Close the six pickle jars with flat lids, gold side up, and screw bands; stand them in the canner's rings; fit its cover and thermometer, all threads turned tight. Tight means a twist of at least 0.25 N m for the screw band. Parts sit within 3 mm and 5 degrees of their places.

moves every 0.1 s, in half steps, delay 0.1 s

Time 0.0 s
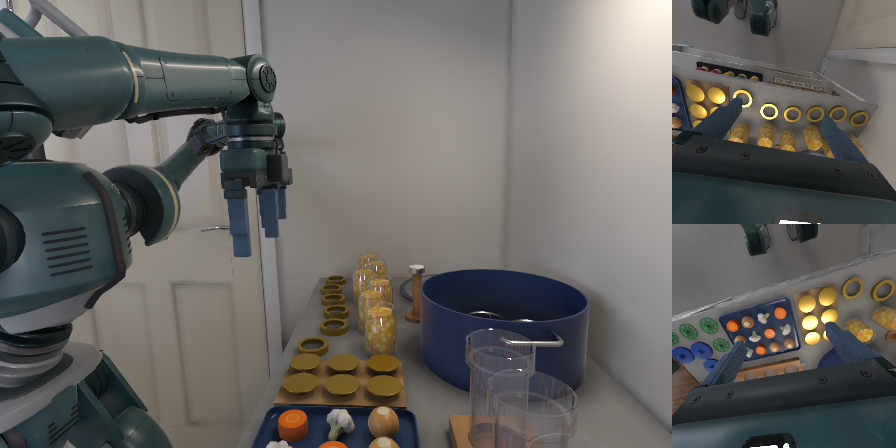C510 R473529383500600500514500599110e438486317 L464534474501600501515499599110e412481527

hold
R500494500 L500494500
R500480500e500482500 L500480500e500482500
R500464500e500464500 L500464500e500464500
R500456500e500456500 L500456500e500454500
R500460500e500458500 L500460500e500458500
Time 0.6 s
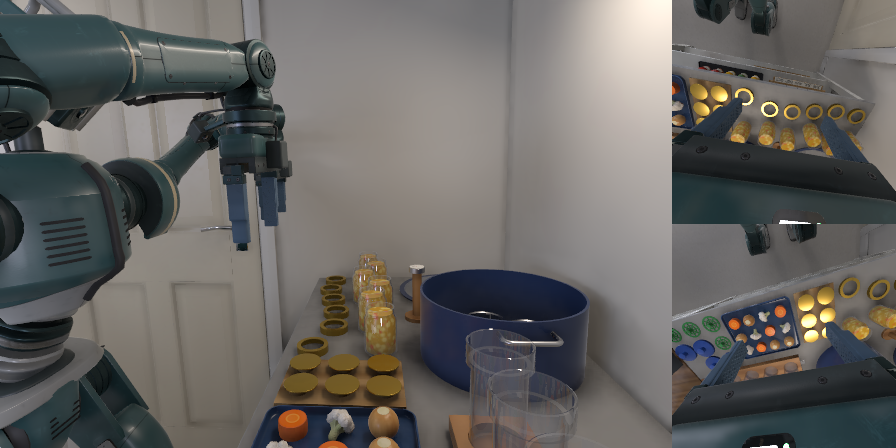C510 R473522383500600500514500599110e437480318 L464527474501600501515499599110e411475527

R500470500e502466499 L500470500e501466502
R500486500 L500486500
hold
hold
hold
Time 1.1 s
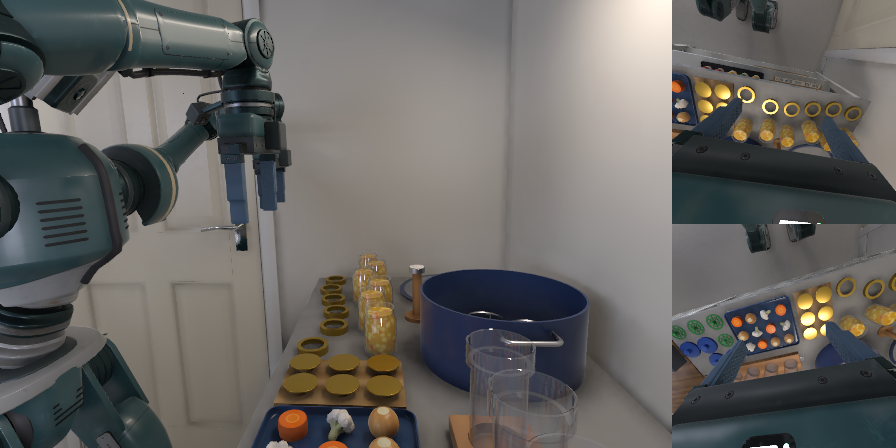C510 R473518383500600500514500599110e438476317 L464523474501600501515499599110e412471527

hold
R507496499498500483500 L513494499499500493500
R514492498495498467500 L529488496497498484500
R519486497494496457500 L546480495496498474500
R523484499496498453500 L559474494497498466500
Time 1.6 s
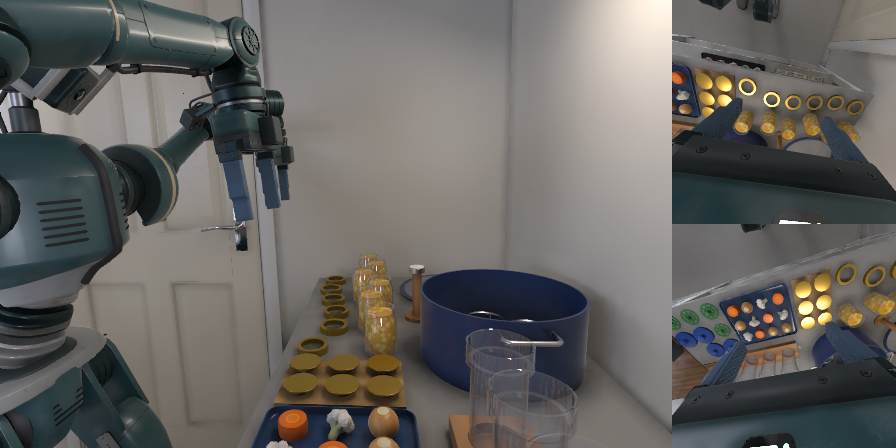C510 R475517382520598497513500599110e435473315 L469521473511599499514500599110e411471527

R523482499495498449500 L566470493495496461500
R521482497493498450500 L564470491494496463500
R520482498495498454500e479478492 L553476494495498470500
R517484498495498461500 L537482497497498479500
R510490499496498477500 L519490497
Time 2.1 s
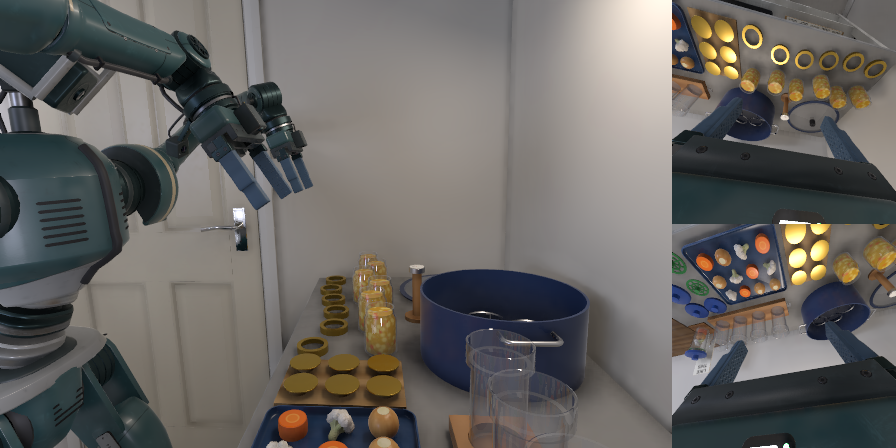C510 R481512382559581494511500599110e430468313 L484514472539592496511500599110e411470528

hold
hold
hold
L500502503
L500502506
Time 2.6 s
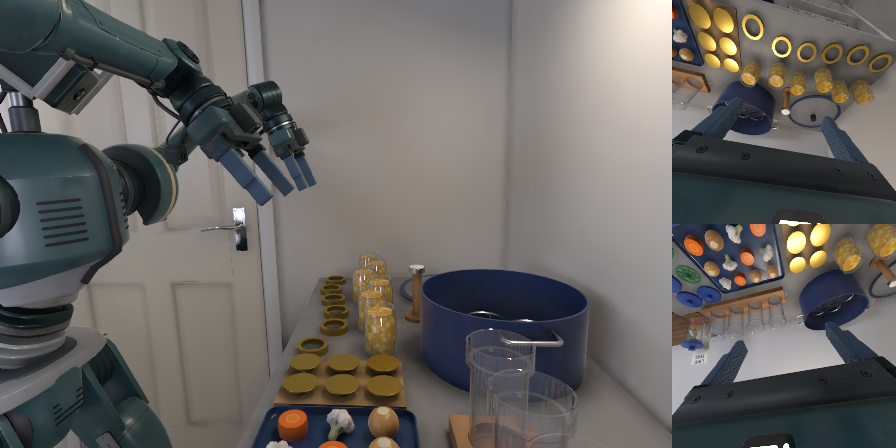C510 R481512382561579493511500599110e430468313 L485514472540591496510500599110e411470527

L496502511498496501500
L493502519496492501500
L492502528496490501500e482516513
L489506533494488502500e478518514
L486508536494486505500e478524517
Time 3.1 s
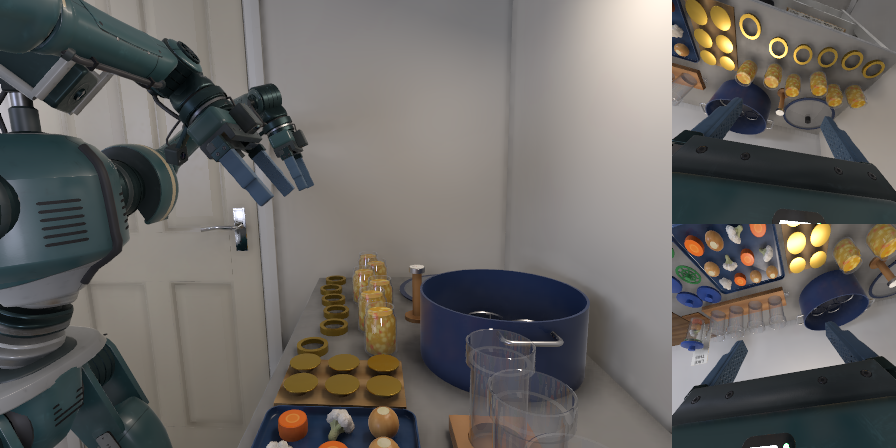C510 R481512382561579493510500599110e430468313 L483515477539592495503504600110e407474531

L483512539492484507500e477532520
L482518540490484506500e476538521
L481522536488484508500e480546523
L478526530488486511500e489552521
L477532523486488512500e487554519
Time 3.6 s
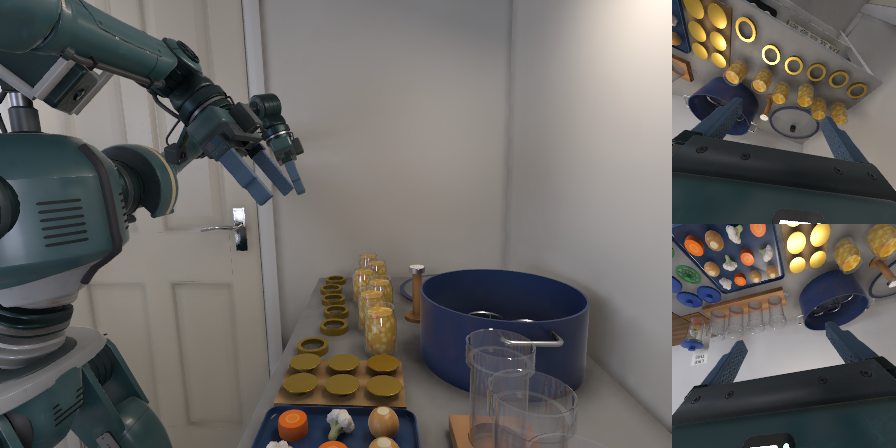C510 R481512382561579493511500599110e430468313 L478520487534594491489513598110e402486536

L478534511485490513500e496560517
L480536502486492515500e506560513
L482538492486496515500e515560508
L483536483489500515500e521558506
L485532473491504514500e531556502
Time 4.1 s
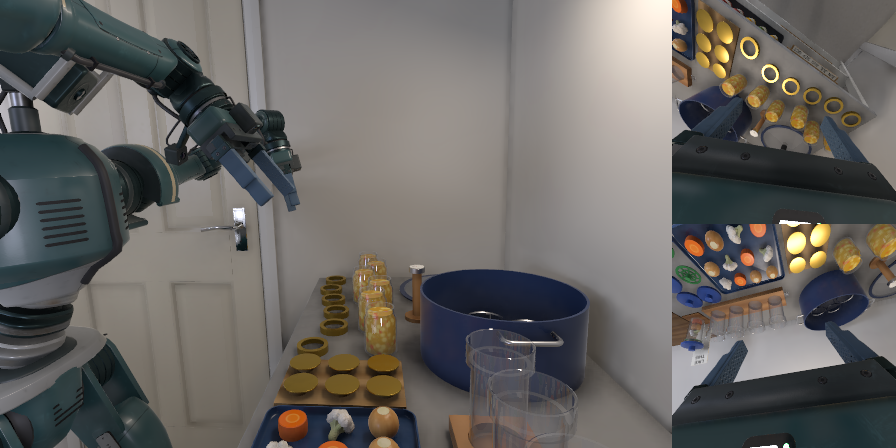C510 R481512382561579493511500599110e430468313 L473529486522595480481524595110e404502539

L485530465492508515500e540554497
Re499498498 L488526460495510515500e549548492
L490522455499514514500e556538488
L490514453504516510500e559528483
L492510454506516510500e559520480
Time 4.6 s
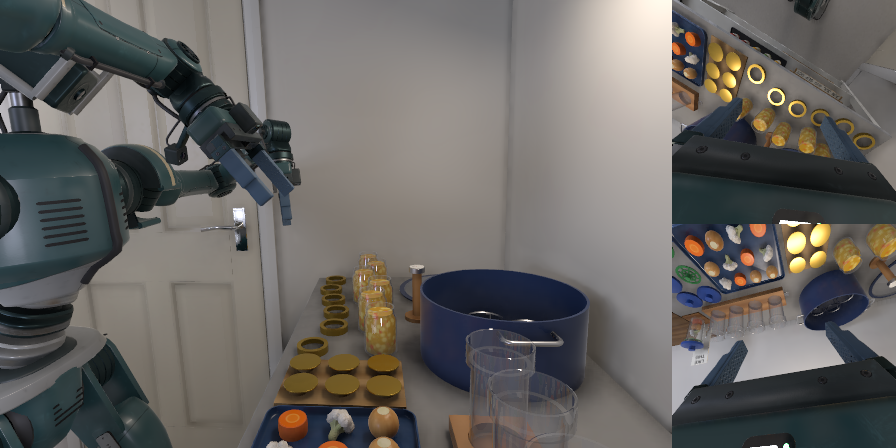C510 R481512382561579493511500599110e429468313 L470536475508597476489524596110e417513537

L493506458509516508500e557512480
L494504463511516506500e555500475
L494500466512516505500e550494478
L493498471513516502500e543490479
L495496476514514501500e541486477
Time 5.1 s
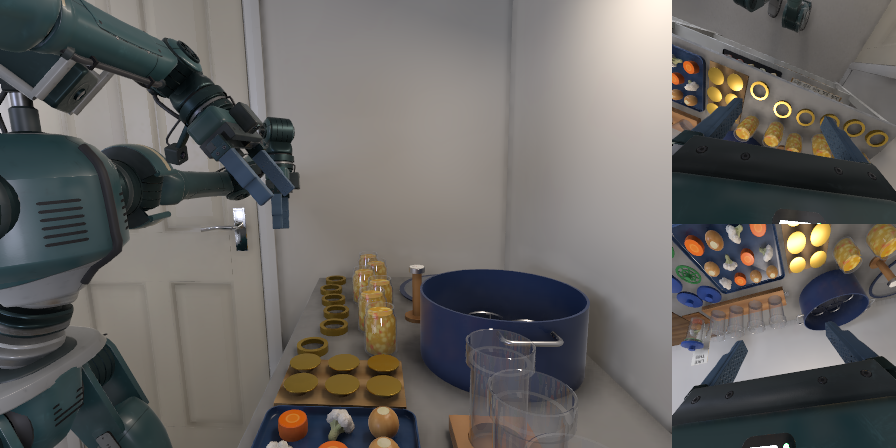C510 R481512382561579493511500599110e429468313 L468536466500599486502514599110e431513531

L497494481514510501500e537484478
L498494486513508499500e530484482
L496496490513508499500e525486486
L498496491510506499500e519488486
L499496496506504500500e513492491
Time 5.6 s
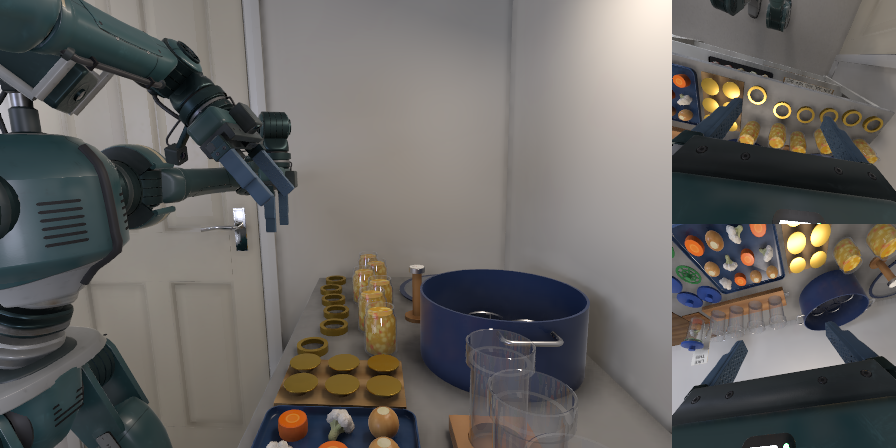C510 R481512382561579493511500599110e429467313 L468535462500600499510501600110e438509526

L500498497503502500500
hold
hold
hold
Re498500501 L511512485500492500462e508492493
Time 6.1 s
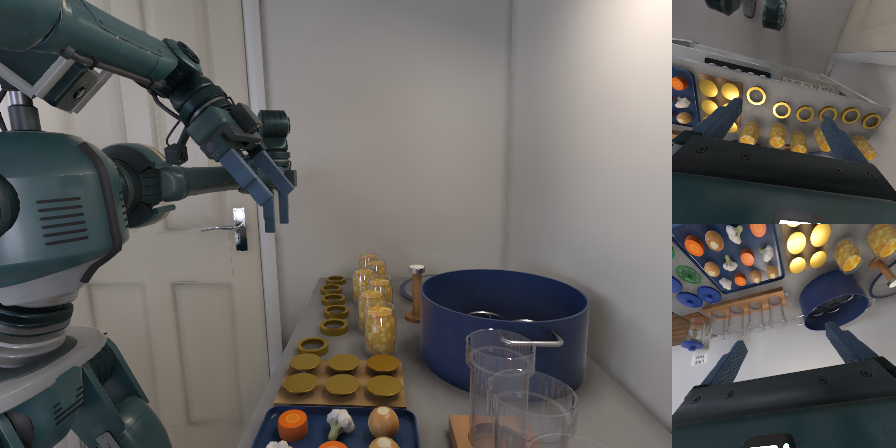C510 R481512382561579493511500599110e430467313 L468535461500600500511500599110e439509525

L523528466500482500500e524490479
L542546442500470500500e545498460
L555558423500460500500e562512443
L562568413500454500500
L565570411500452500500
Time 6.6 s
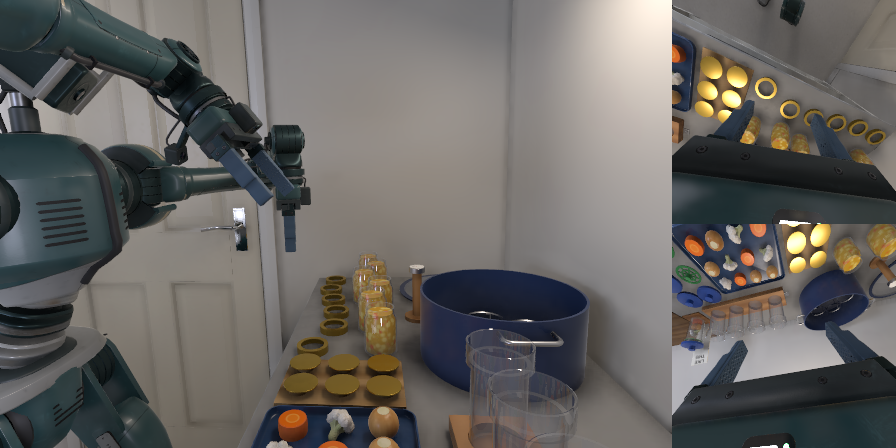C510 R481512382561579493511500599110e429467313 L479547445500600500482500598072e452510513

L565572411500452500500
L564572409500454497500
L565570411500454497500
L561566415499456498500
L548552434499464498500
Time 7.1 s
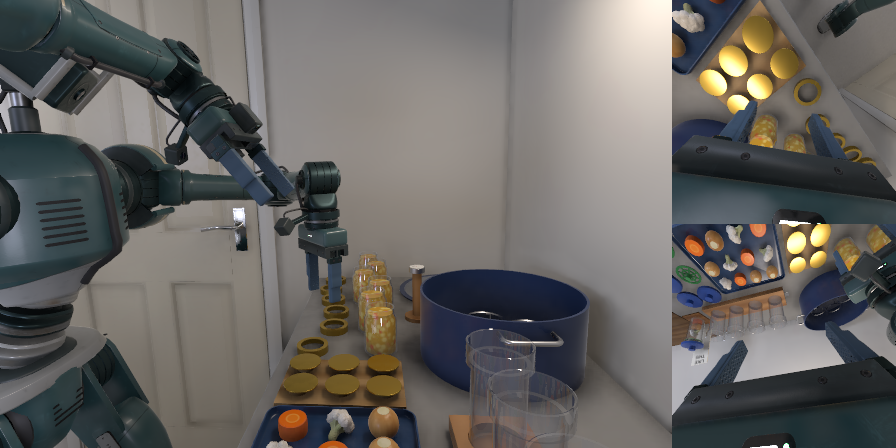C510 R481512382561579493511500599110e429467313 L496565422500600501443499582072e465518490

L534536454499476498500
L517518477499488498500
hold
L502500499
hold
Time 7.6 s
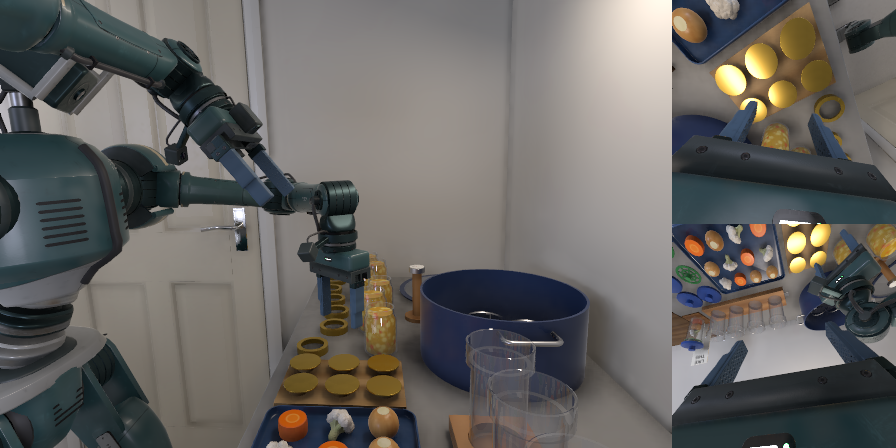C510 R481512382561579493511500599110e429467313 L500570416500600500434500575072e467520483

L500504500500500500500
L500522500
L501544502
L504568502
L504582502
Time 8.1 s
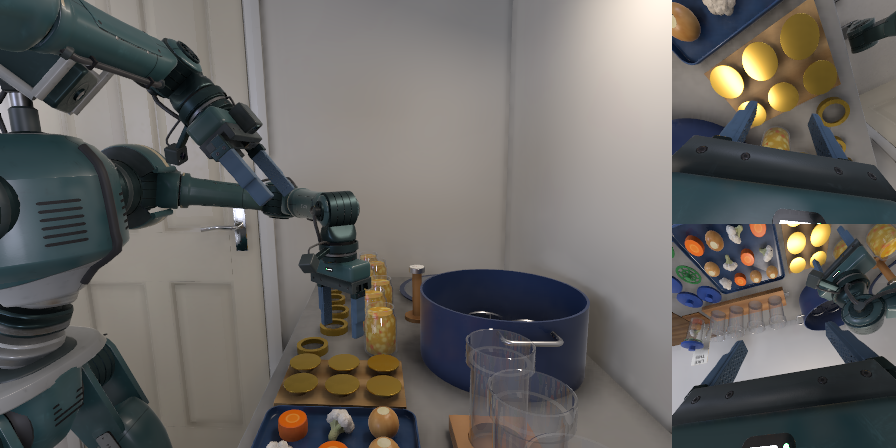C510 R481512382561579493511500599110e429467313 L501579416500600500434500575072e466524483

L501576502
L501558502500498500500
L500532500
hold
hold
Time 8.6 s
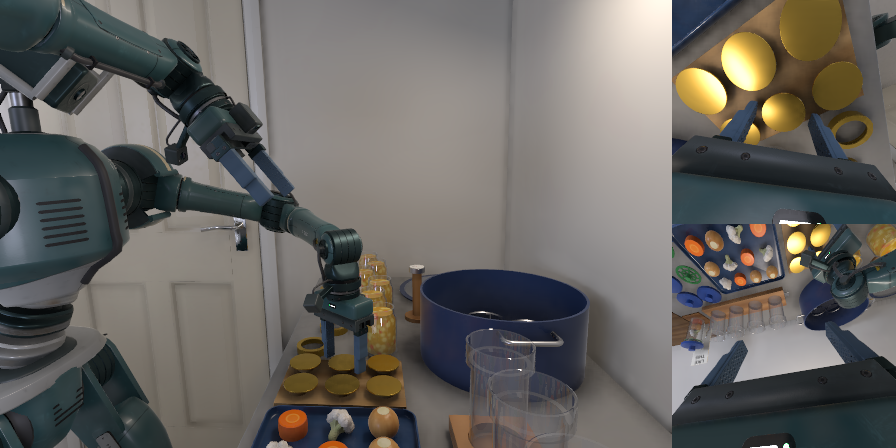C510 R481512382561579493511500599110e429467313 L501592416500600500433500574072e465530482

L500498500500500500477
hold
hold
hold
hold
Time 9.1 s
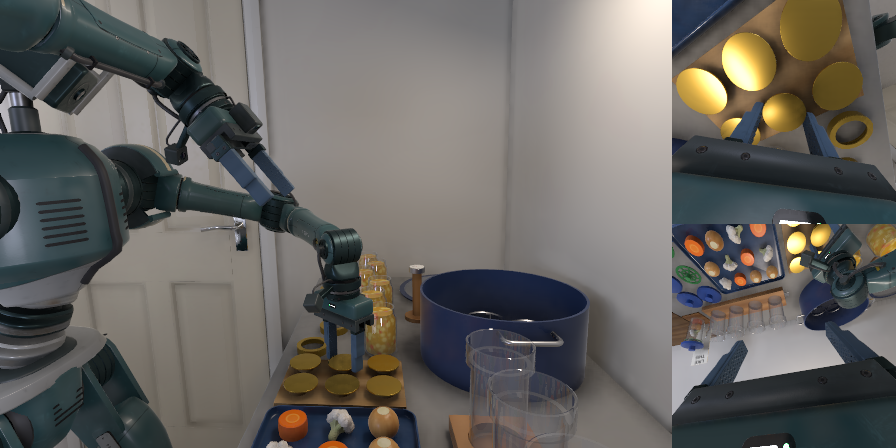C510 R481512382561579493511500599110e429467313 L501591416500600500433500574056e465530482

hold
L500500500500500500491
hold
hold
hold
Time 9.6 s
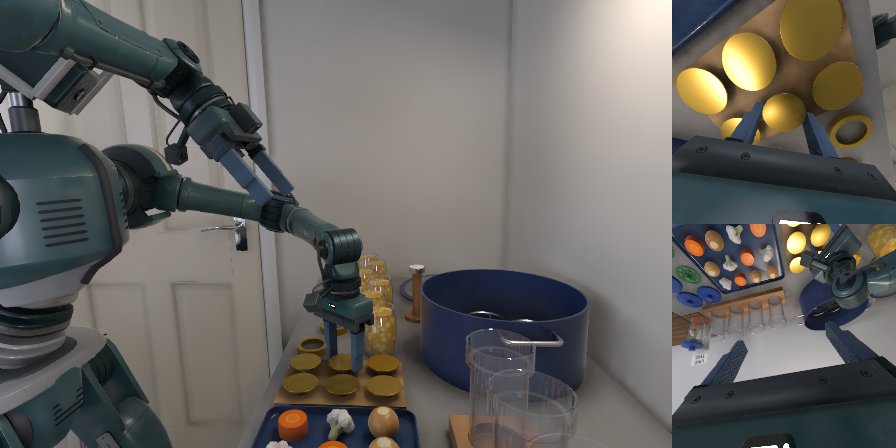C510 R481512382561579493511500599110e429467313 L501591416500600500433500574056e465530482

hold
L500482500
L500460500
L503430500
L507410508
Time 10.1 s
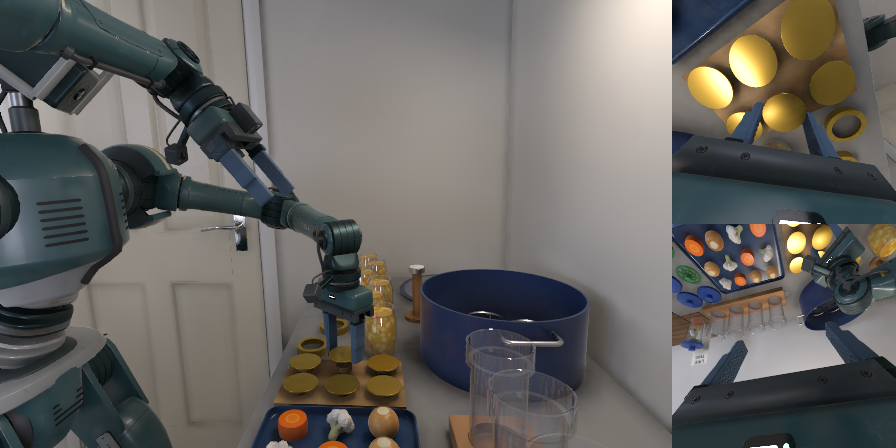C510 R481512382561579493511500599110e429467313 L501583416500600500433500574056e466526482

L525406526
L547418547500500500500
L565440562
L576458574
L577468576
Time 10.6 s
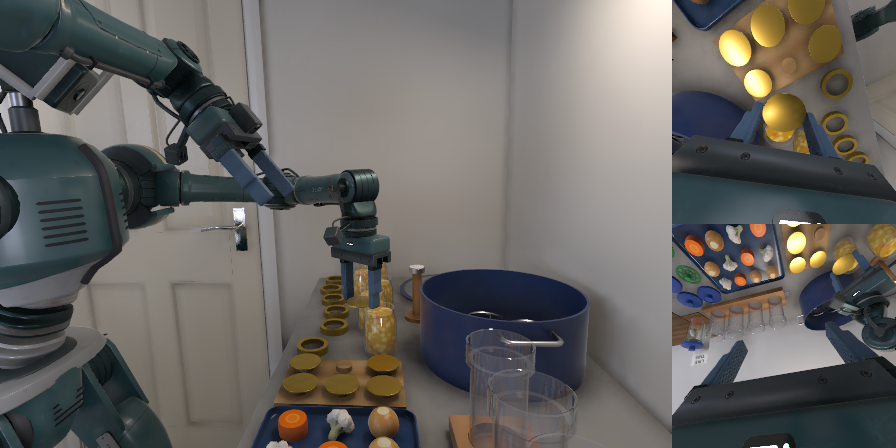C510 R481512382561579493511500599110e429467313 L514564429499600500433500574056e466516486

L572472570500502497500
L556478555
L536486538502500499500
L519494518
hold
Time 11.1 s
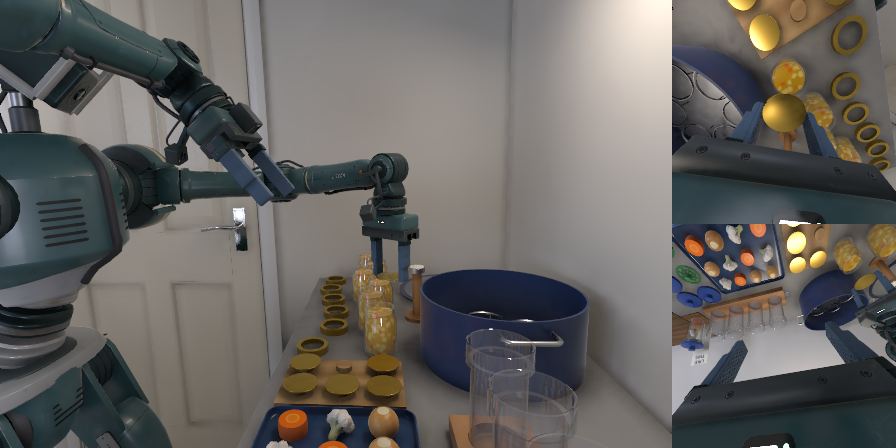C510 R481512382561579493511500599110e429467313 L527559442500600500434500575056e466513486

hold
hold
L500500500
L499502498
L491508492
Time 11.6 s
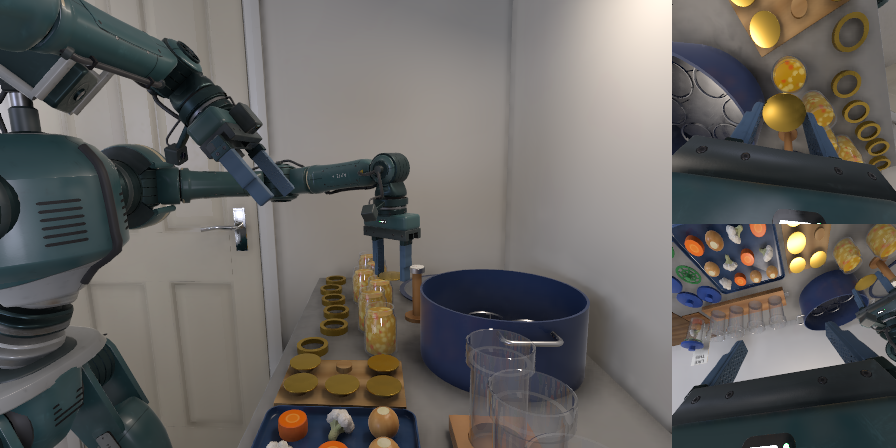C510 R481512382561579493511500599110e429467313 L527559441500600500434500575056e466513486

L481520485
L473534478
L468542475
L474542480
L485536489
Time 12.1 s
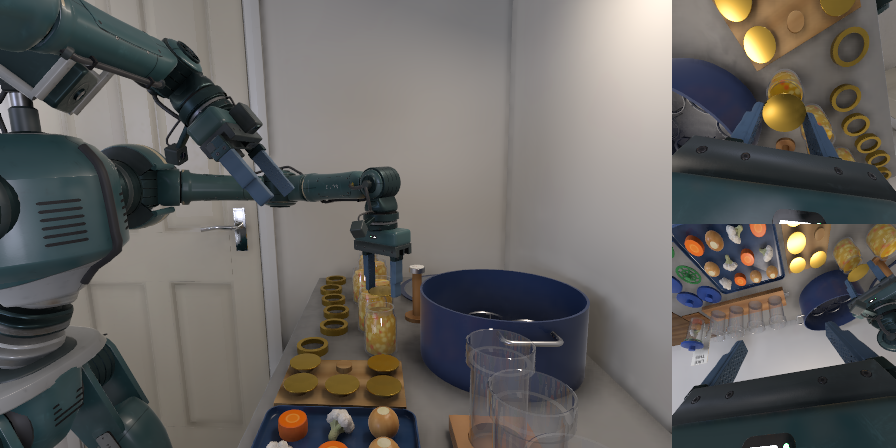C510 R481512382561579493511500599110e429467313 L521568436500600500434500575056e465517488

L493528495
L499520498
L500510500
hold
hold
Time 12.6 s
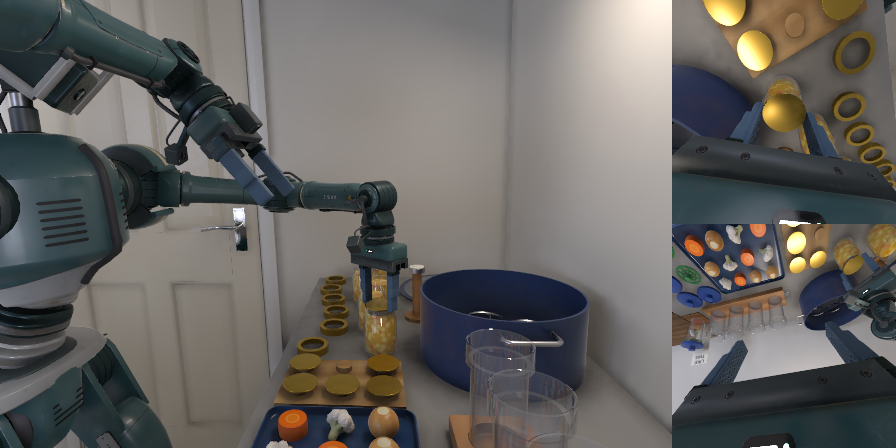C510 R481512382561579493511500599110e429467313 L520572436500600500434500575056e465519488

L500500500500500500512
hold
hold
hold
L502496499
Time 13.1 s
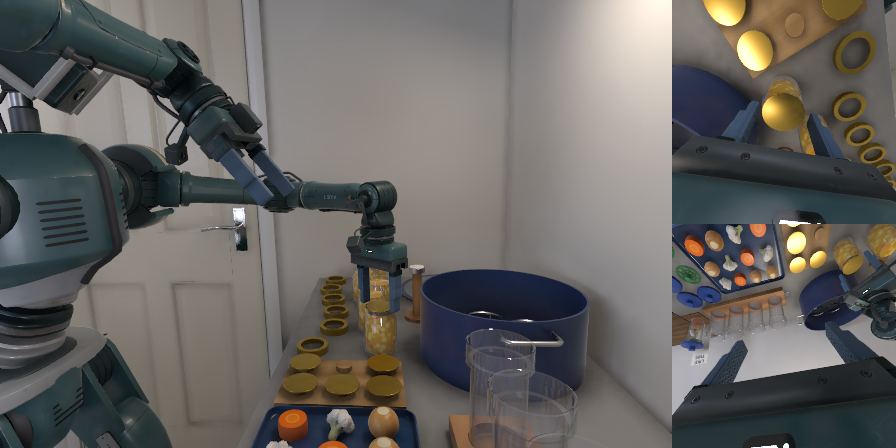C510 R481512382561579493511500599110e429467313 L520572436500600500434500575068e465519488

L500480494500494500500
L498462486500482500504
L498470462500452500500
L498488438500422500500
L496508426501408502500
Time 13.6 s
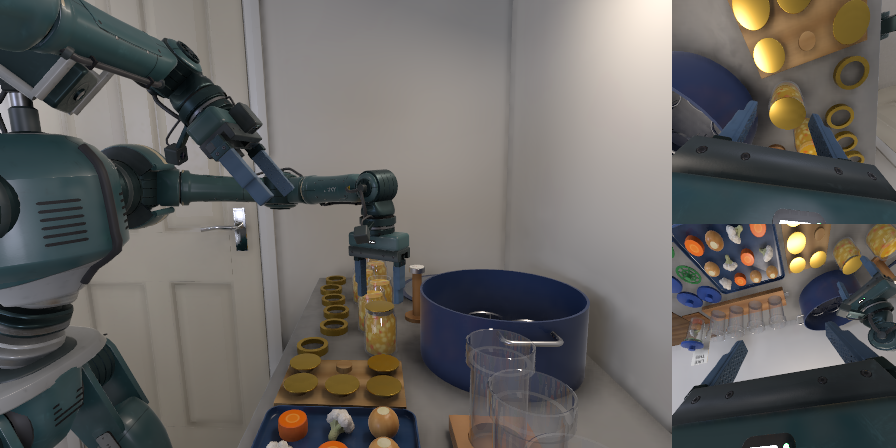C510 R481512382561579493511500599110e429467313 L519567428500600500413500549072e467517482

L498514428500408500500
L497516439500420500500
L499512453498440501500
L499508474500466500500
hold
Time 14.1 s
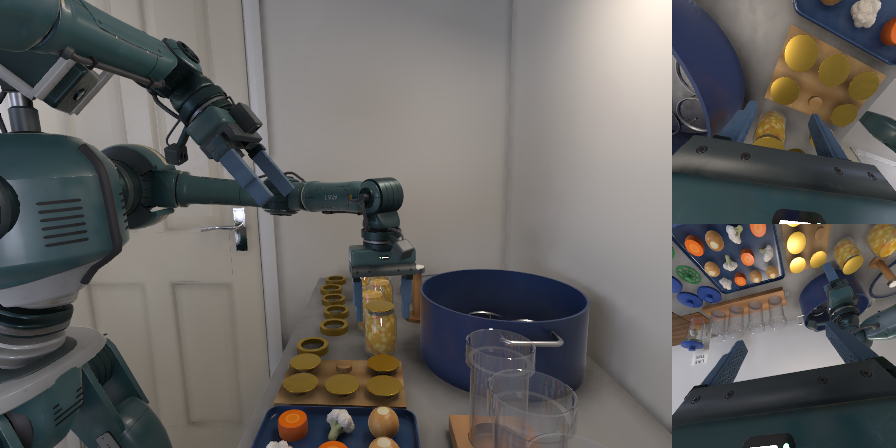C510 R481512382561579493511500599110e429467313 L519570414499600501401500489072e469519470

L500500500
hold
L500504500
L500522500
L500546503497500500500
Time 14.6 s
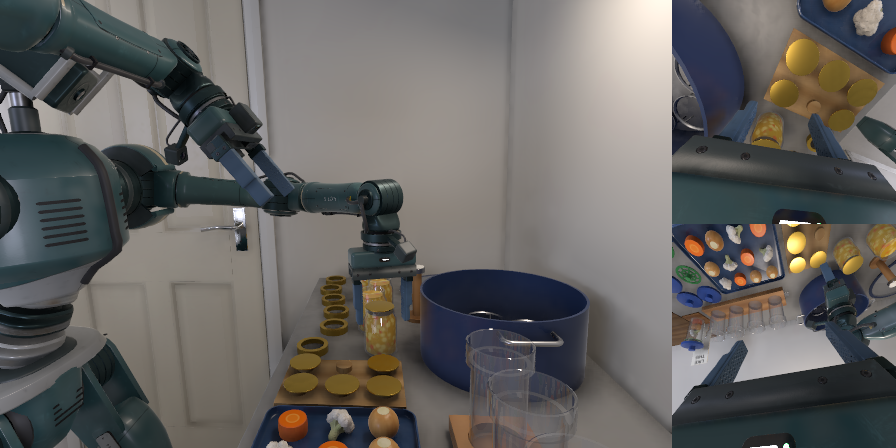C510 R481512382561579493511500599110e429467313 L519572414500600501401500488072e469520470

L500568503
L498582501
L497576500
L498558501
L500530500
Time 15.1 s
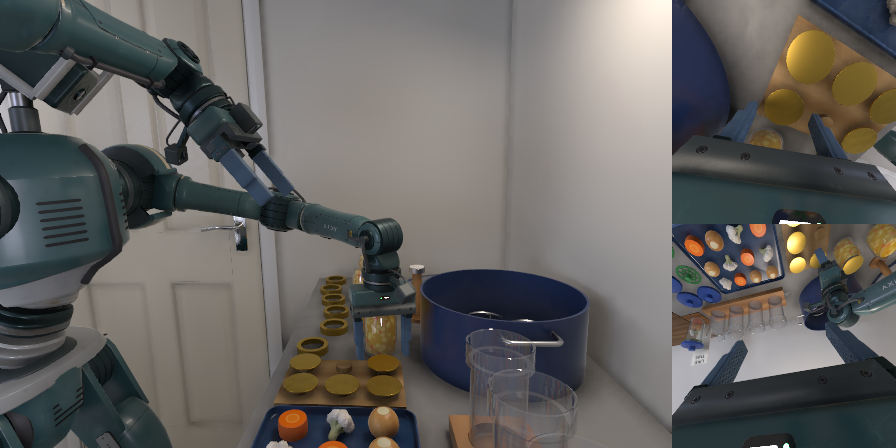C510 R481512382561579493511500599110e429467313 L519590414500600499401500488072e467528470

L500510500
hold
L500500500500500500476
hold
hold
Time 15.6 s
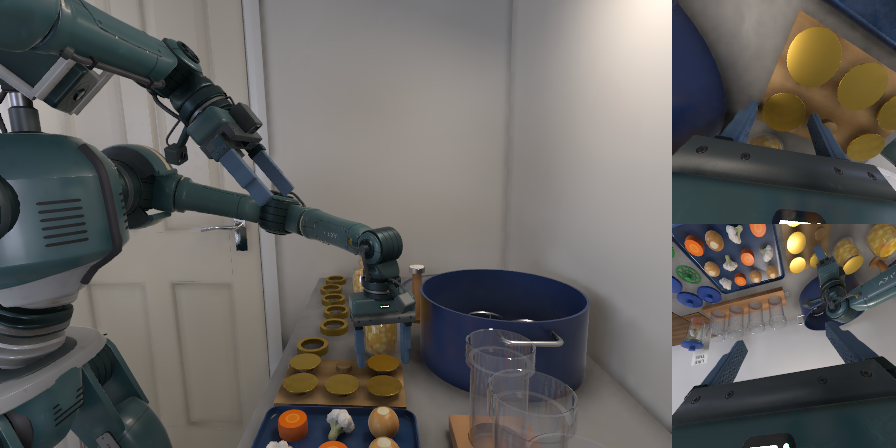C510 R481512382561579493511500599110e429467313 L519591414500600499401500488061e467529469

hold
hold
hold
hold
hold
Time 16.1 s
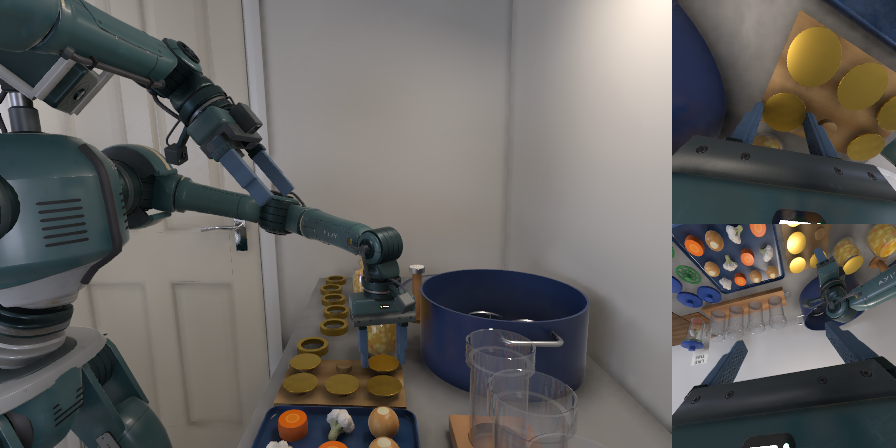C510 R481512382561579493511500599110e429467313 L519591414500600499401500488056e467529469

L500480500
L500454500
L501420504
L499400511
L499402541
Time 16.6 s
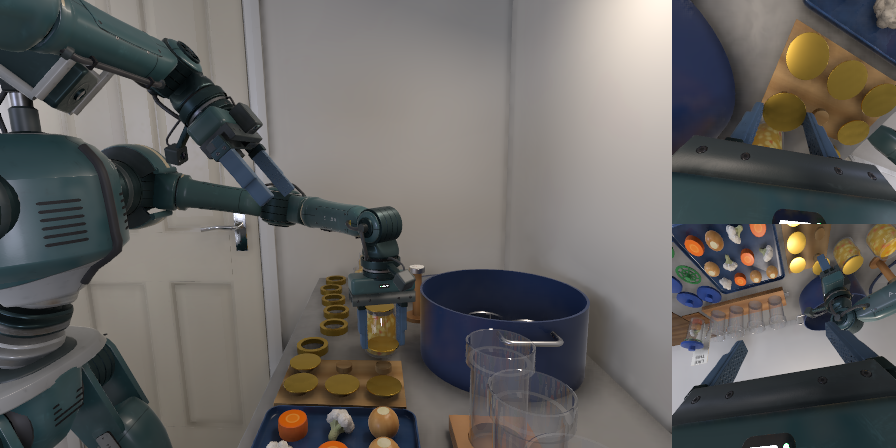C510 R481512382561579493511500599110e429467313 L519576415500600499401500488056e468522472

L495422576
L496448607
L495470619
L493482623
L493484623
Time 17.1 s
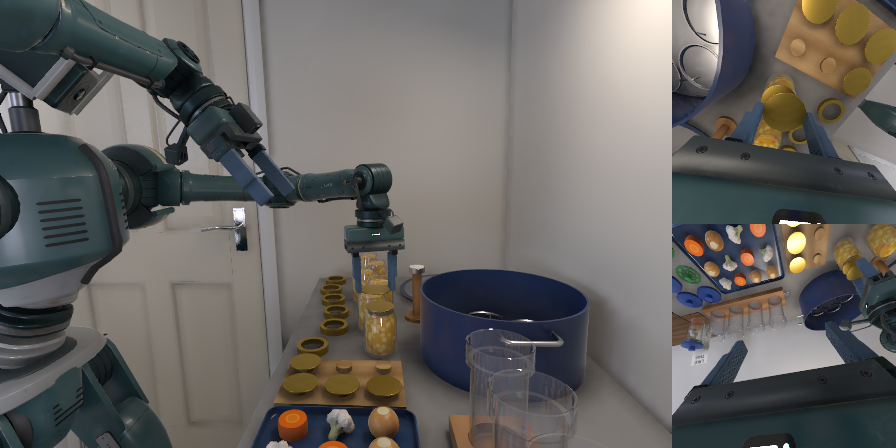C510 R481512382561579493511500599110e429467313 L517563442500600499401500488056e463517495

L495484622
L495484613503500500500
L496486589
L497490561
L499496530
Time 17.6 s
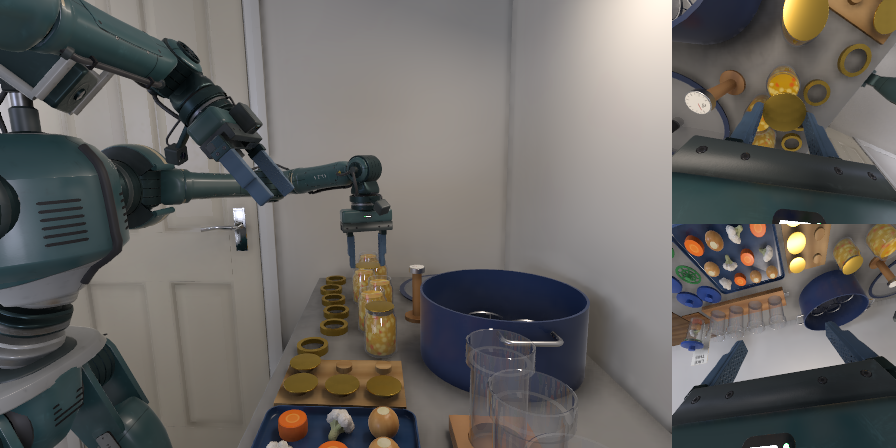C510 R481512382561579493511500599110e429467313 L516559468500600500401500488056e454515510

hold
hold
L502516485
L506534471
L509550465
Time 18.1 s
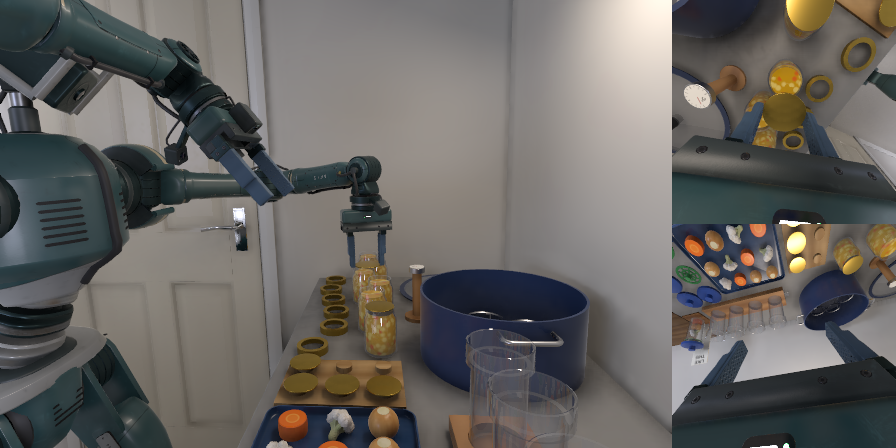C510 R481512382561579493511500599110e429467313 L517563466500600500401500488056e455516509

L509552468
L504544480
L502532493
L500518500
hold
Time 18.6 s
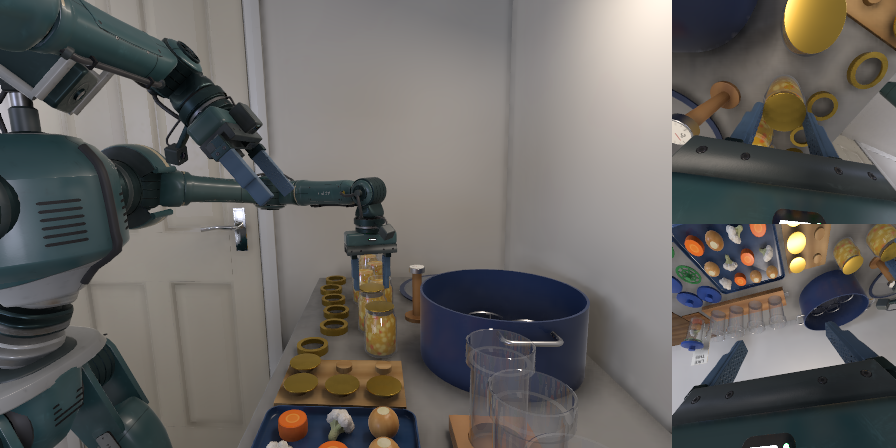C510 R481512382561579493511500599110e429467313 L518572462500600500401500488056e456520506

hold
L500500500500500500512
hold
hold
L500500500
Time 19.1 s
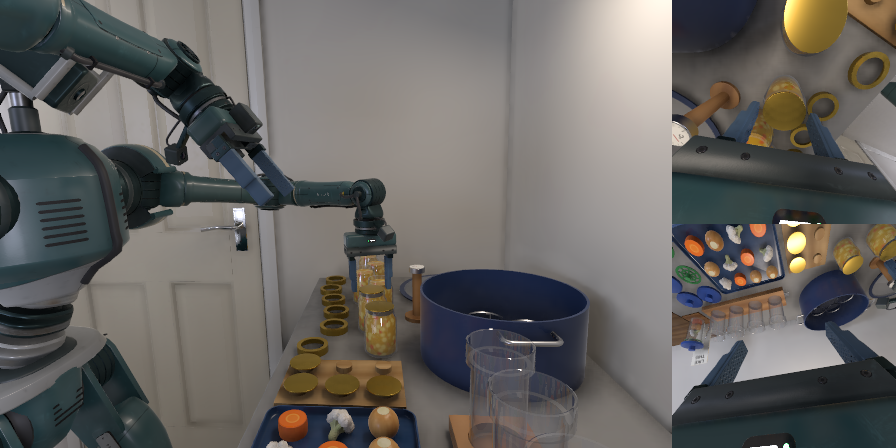C510 R481512382561579493511500599110e429467313 L518573462500600500401501488068e456520506

R496510495502500506500 L497490497
R489530488503500516500 L495472494498498501500
R480560477504500531500 L479462473498488501504
R471590467505500549500 L454468442500476500500
R464608459506500559500 L435484416501468502500
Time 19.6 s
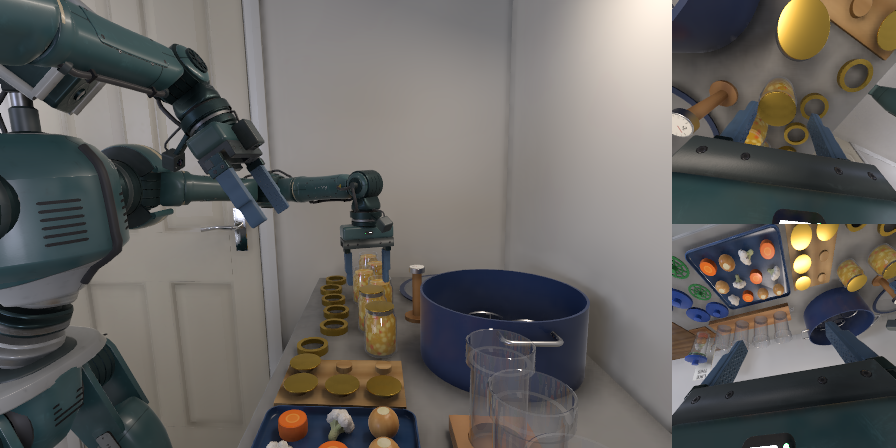C510 R477524377542591496511500599110e431474308 L513566456500600500402500480072e456518506

R460612458506500561500 L425498406501464502500
R464594462505500554500 L421508404500462503500
R473568473504500541500 L421510407500462503500
R484540485503500524500 L424512407498462501500
R492518494501500510500 L425512409498462501500
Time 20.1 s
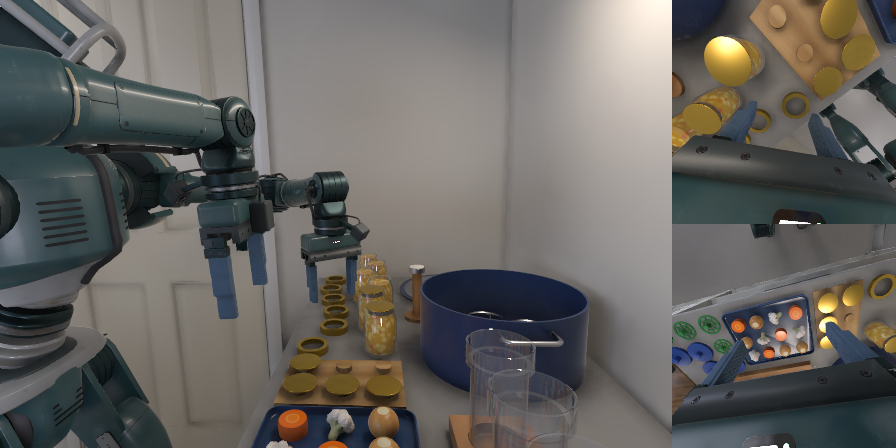C510 R469545369501600500511500599110e434488303 L493567431500600500414500448072e460522498

R499502498500500503500 L437514422500468503500
L454516445501478502500
L472512468500486500500
L489506488
R500500500
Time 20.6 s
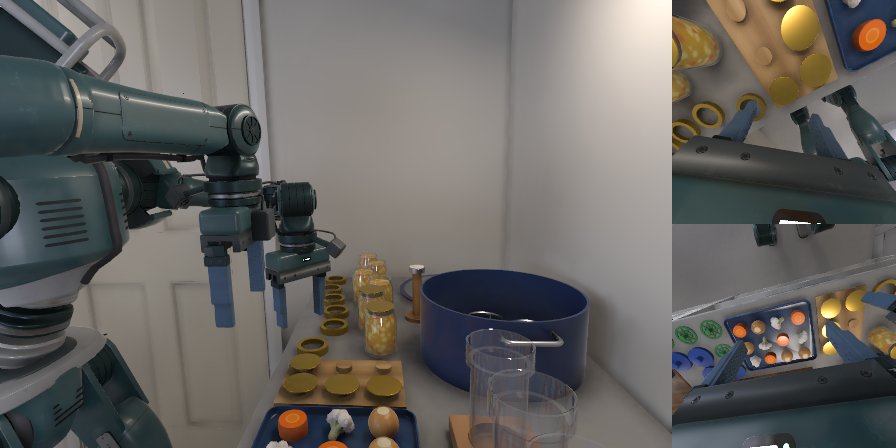C510 R469546369500600500511500599110e434489303 L482571418500600500425500433072e463525490

hold
hold
L502522499
L503546500
L503570500
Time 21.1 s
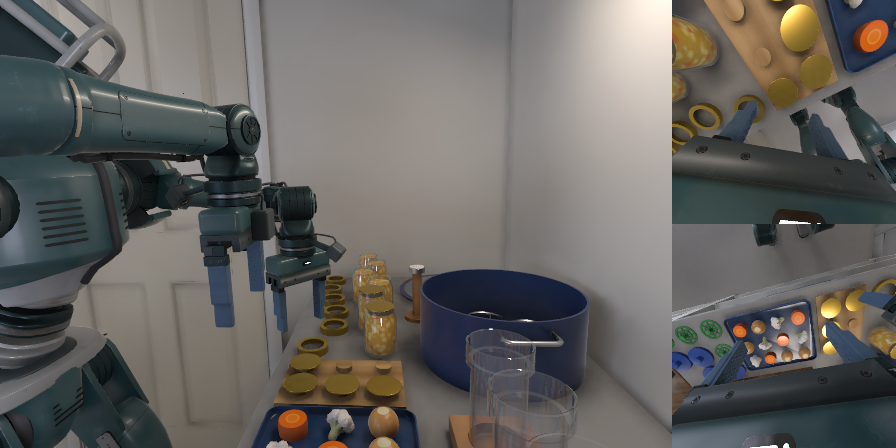C510 R469546369500600500511500599110e434489302 L483575418500600500425500434072e463527490

L506580500
L503574500
L501556502
L500532500
hold
